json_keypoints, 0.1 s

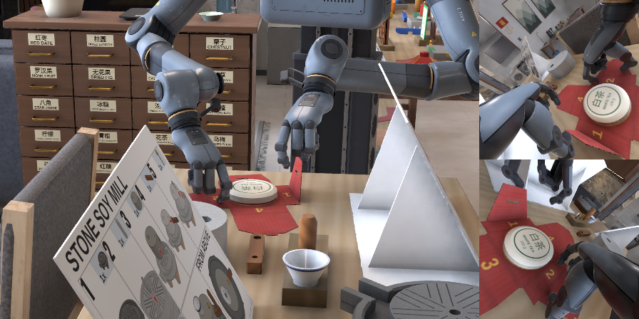R 558 -97 8, 0 0 -100, 66 75 0, 36, tips 17 10 113, 27 82 115, 6 44 75, -13 40 67. L 506 70 81, 12 7 -99, -99 13 -11, 35, tips 20 -11 113, 27 -83 115, 6 -44 74, -13 -40 67. Base. Camera 1902 438 555, -90 -31 -31, -33 94 1
{"right": {"points": [558.2, -96.6, 127.7, 539.8, -117.9, 7.7, 576.6, -75.6, 7.7], "thumb": [17.3, 10.2, 113.4], "index": [27.0, 82.0, 114.9], "middle": [5.6, 43.7, 75.2], "ring": [-13.1, 40.2, 66.8]}, "left": {"points": [491.6, 61.4, 199.4, 478.4, 73.1, 77.5, 533.0, 66.0, 83.5], "thumb": [19.9, -11.4, 113.3], "index": [27.1, -82.5, 114.7], "middle": [5.6, -44.0, 74.5], "ring": [-13.1, -40.1, 66.9]}, "base": [0.0, 0.0, 0.000]}

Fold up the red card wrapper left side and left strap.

{"right": {"points": [558.5, -96.1, 122.6, 538.5, -118.9, 2.9, 576.8, -75.0, 2.3], "thumb": [17.0, 10.1, 114.0], "index": [27.0, 85.6, 115.8], "middle": [5.6, 43.7, 74.8], "ring": [-13.1, 40.6, 67.1]}, "left": {"points": [503.9, 39.9, 185.2, 491.3, 51.6, 63.3, 545.5, 44.5, 69.5], "thumb": [19.6, -11.4, 113.6], "index": [27.2, -83.0, 115.1], "middle": [5.6, -44.0, 74.6], "ring": [-13.1, -40.1, 67.0]}}
